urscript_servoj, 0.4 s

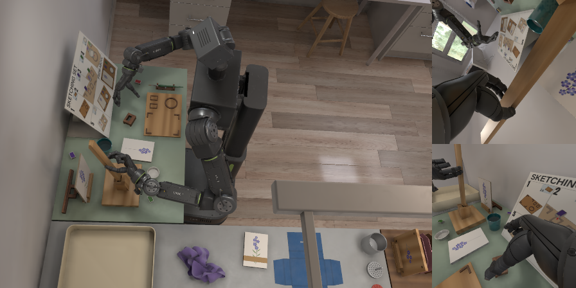R joints 22 41 -37 111 -103 61 -166, 412 -71 170, -40 47 -79, 79 61 -5, 81, tips 13 -10 103, 18 89 104, 3 90 105, -11 90 102, -24 88 86. L joints -37 29 16 126 -42 27 -20, 411 282 264, 98 12 18, -12 99 1, 25, tips 13 -18 105, 20 -56 105, 5 -56 105, -8 -36 47, -17 -33 44. Torso joints 811. Base. Camera 124 874 1712, -8 -46 -89, -98 -10 14
servoj([0.3777, 0.7192, -0.6503, 1.9368, -1.8062, 1.0656, -2.9056]) # right
rq_move(0) # right
set_thumb([0.013, -0.010, 0.103]) # right
set_index([0.018, 0.089, 0.104]) # right
set_middle([0.003, 0.090, 0.105]) # right
set_ring([-0.011, 0.090, 0.102]) # right
set_little([-0.024, 0.088, 0.086]) # right
servoj([-0.6472, 0.4977, 0.2848, 2.1954, -0.7399, 0.4643, -0.3474]) # left
rq_move(176) # left
set_thumb([0.013, -0.018, 0.105]) # left
set_index([0.020, -0.056, 0.105]) # left
set_middle([0.005, -0.056, 0.105]) # left
set_ring([-0.008, -0.036, 0.047]) # left
set_little([-0.017, -0.033, 0.044]) # left
set_torso([0.811])
set_base([0.000, 0.000, 0.0000])

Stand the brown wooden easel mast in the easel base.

servoj([0.3769, 0.7191, -0.6503, 1.9360, -1.8060, 1.0647, -2.9070]) # right
servoj([-0.6373, 0.4148, 0.2734, 2.1136, -0.7499, 0.5615, -0.4186]) # left
rq_move(223) # left
set_thumb([0.014, -0.034, 0.101]) # left
set_index([0.019, -0.048, 0.103]) # left
set_middle([0.005, -0.049, 0.103]) # left
